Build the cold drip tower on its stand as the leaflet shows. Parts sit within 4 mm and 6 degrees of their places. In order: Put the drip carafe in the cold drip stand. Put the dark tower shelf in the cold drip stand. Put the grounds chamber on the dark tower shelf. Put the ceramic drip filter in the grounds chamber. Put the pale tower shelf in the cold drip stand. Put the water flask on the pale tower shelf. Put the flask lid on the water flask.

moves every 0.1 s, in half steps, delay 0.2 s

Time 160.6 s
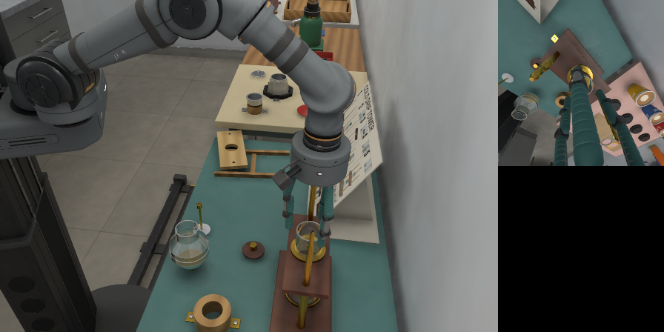C538 R527645395500600500599500484070e477542404

R420478527
R410498543
R410516559
R416526567
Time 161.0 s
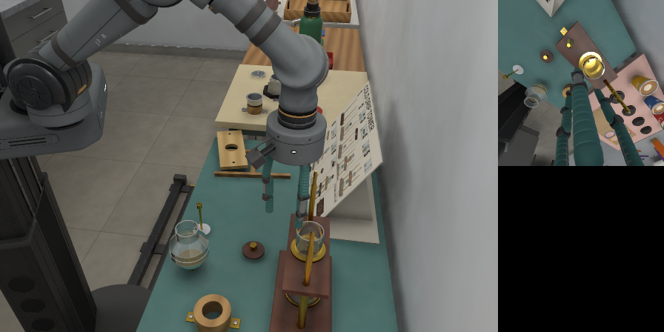C538 R512639400500600499599500484055e465530406

R423532571
R427536573
R429538575
R431538577502500500500e486506544
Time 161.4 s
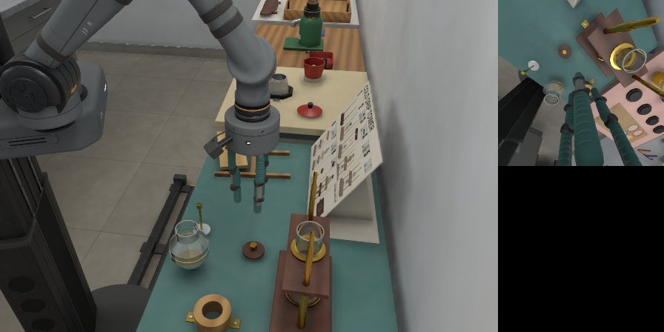C538 R495646415500600499599500484044e458526413

R431538577e486508548
R431540575e490514552
R435544574
R437548574
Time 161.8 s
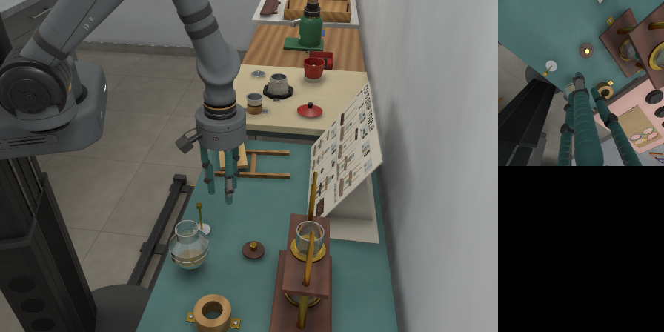C538 R480655431501600499599499484044e455527424

R442554568
R450556558
R466550538
R484538520
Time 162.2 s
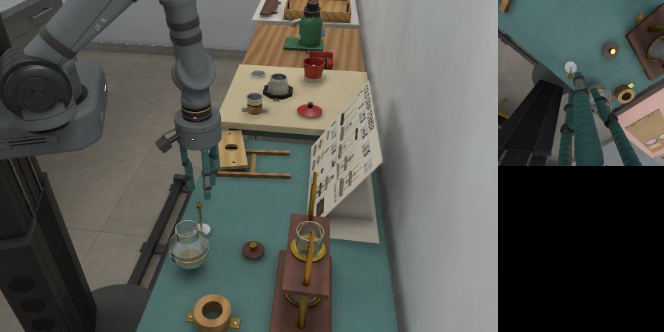C538 R466668447500600500599500484044e456535439

R496520506
R500506502
hold
hold
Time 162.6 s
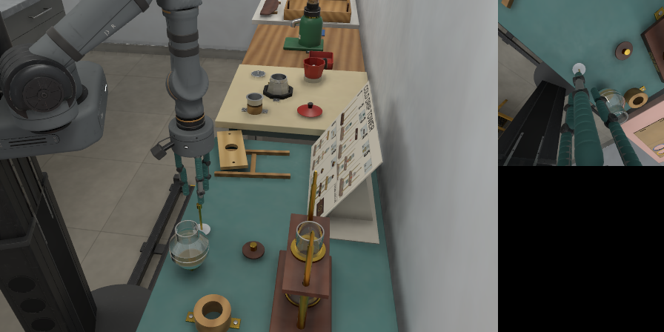C538 R465672448500600500599500484044e457539443

hold
hold
hold
R502498500
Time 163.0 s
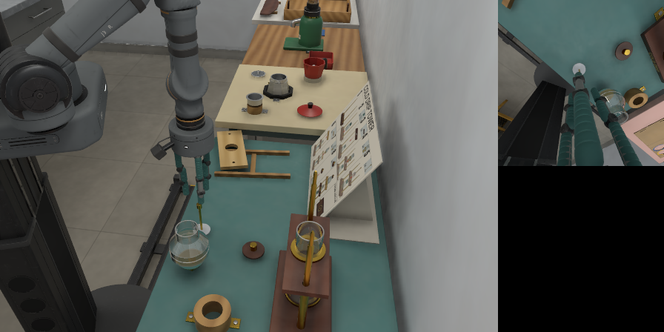C538 R465672449500600500599500484044e457539443

hold
hold
hold
R500512500
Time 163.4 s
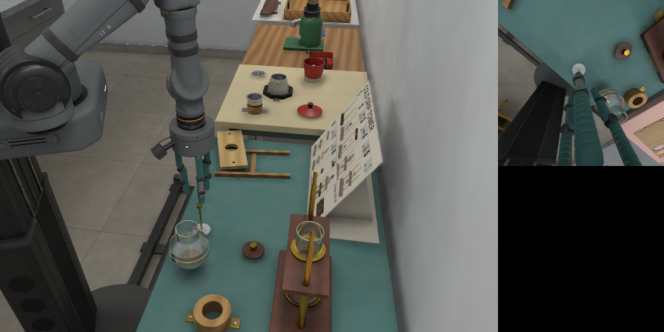C538 R466671448500600500599500484044e457539442

R500526498
R500536498
R502538498
R502534498
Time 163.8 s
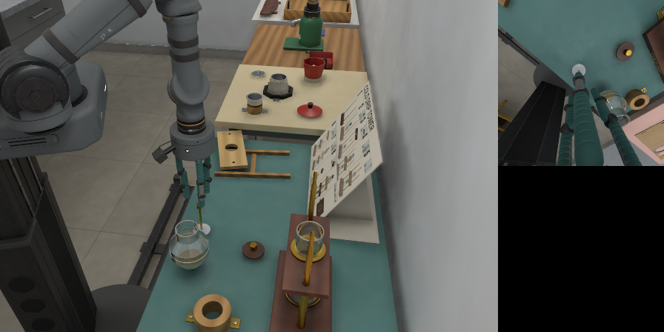C538 R466676448500600500599500484044e458544443

R500526500
R500514500
Re470508484
hold
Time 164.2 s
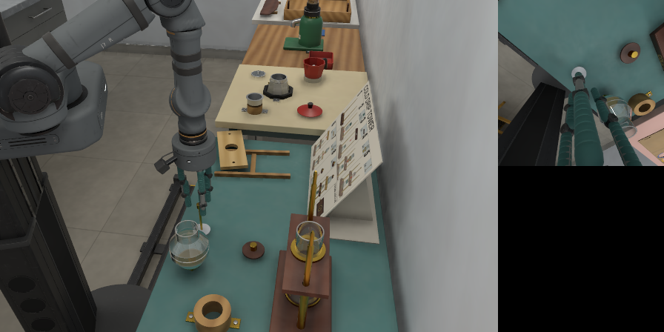C538 R466682448500600500599500484044e459550443

R498498500500500500463
hold
hold
hold
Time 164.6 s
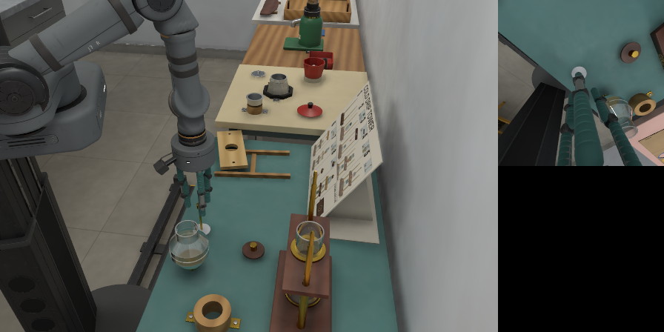C538 R466682448500600500599500484038e455550441

hold
hold
R500500500
hold
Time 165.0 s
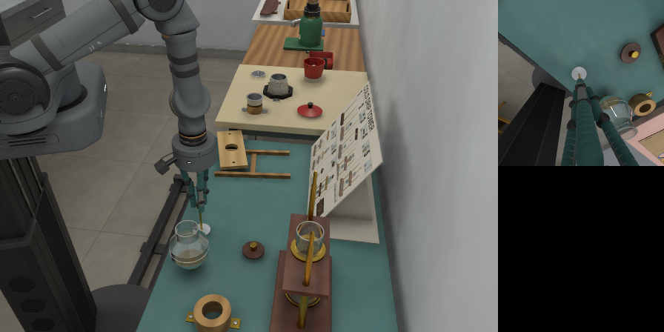C538 R466682448500600500599500484013e455550441

hold
hold
hold
hold
hold
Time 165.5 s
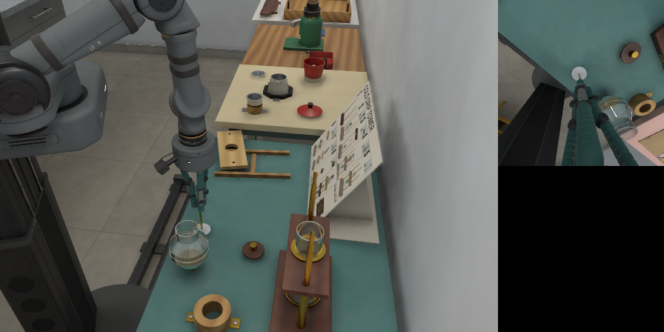C538 R466682448500600500599500484013e455550441

hold
hold
R498500500
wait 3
R502480500
R504460496
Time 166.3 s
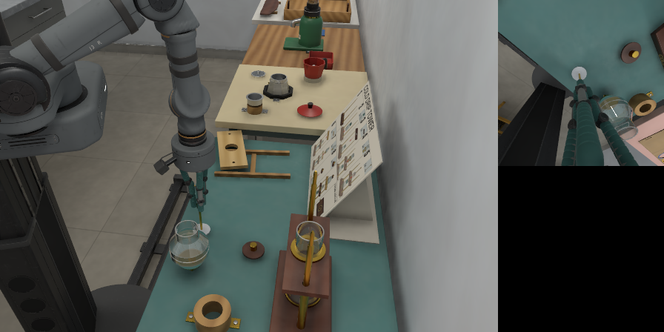C538 R465682448500600500599500484013e455550442

R518438486
R532426472
R548422460
R556426452
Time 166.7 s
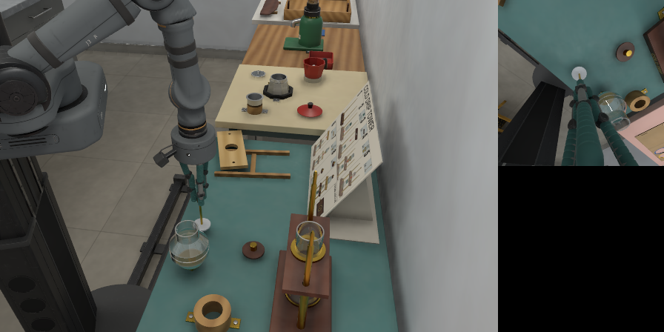C538 R468672446500600500599500484013e453539436

R560428450
R562430448
R566432446
R568434446
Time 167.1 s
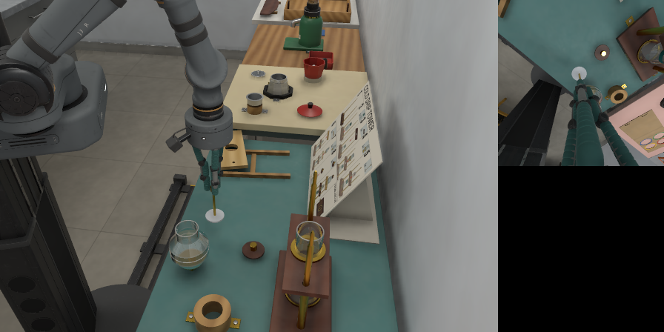C538 R480655436500600501599500484013e452529424

R566436446
R566436444
R568436444
R568438444
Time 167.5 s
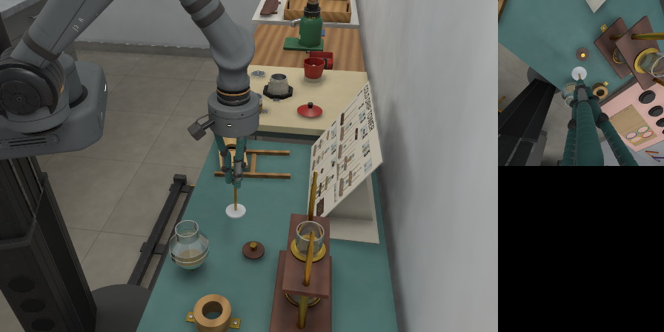C538 R495639423500600500599500484013e453525416

R568442444
R570444441
R572448439e536520476
R574458437
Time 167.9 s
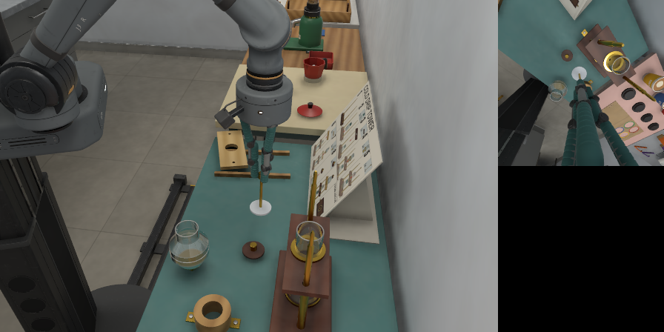C538 R509626410500600500599501484013e457524411

R574480439
R570500443
R550518460
R528524476
